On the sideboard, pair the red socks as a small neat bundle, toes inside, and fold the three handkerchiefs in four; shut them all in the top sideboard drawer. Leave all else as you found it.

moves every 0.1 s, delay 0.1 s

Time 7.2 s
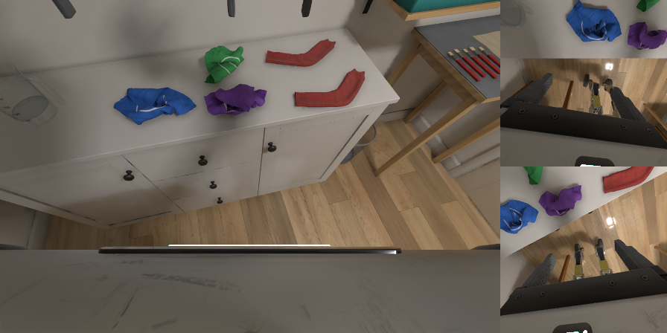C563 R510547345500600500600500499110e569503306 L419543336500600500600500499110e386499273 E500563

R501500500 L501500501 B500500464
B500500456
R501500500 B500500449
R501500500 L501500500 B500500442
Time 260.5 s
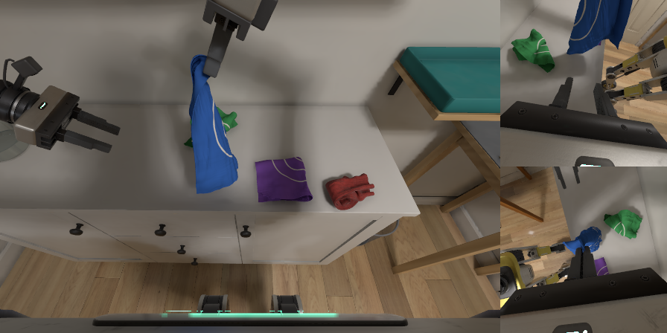C554 R487542324458591503507500600002e578504300 L429581325579561501501500400040e374533255 E500554

hold
hold
hold
hold
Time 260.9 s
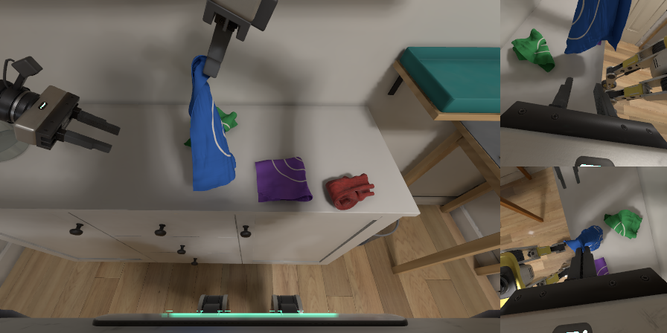C554 R487543324458591503507500600002e578504300 L429581325579561501501500400040e374533255 E500554

hold
hold
hold
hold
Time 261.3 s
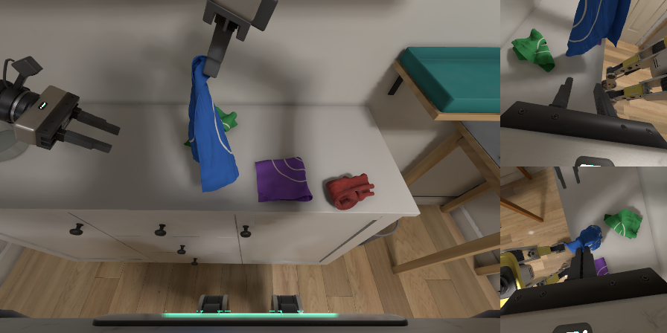C554 R487543324458591503507500600002e578504300 L429581325579561501501500400040e374533255 E500554

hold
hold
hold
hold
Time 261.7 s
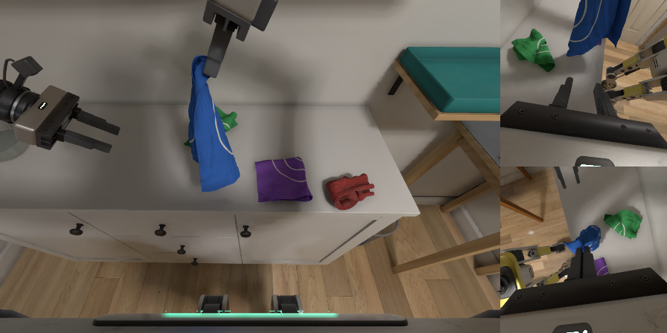C554 R487543324458591503507500600002e578504300 L429581325579561501501500400040e374533255 E500554

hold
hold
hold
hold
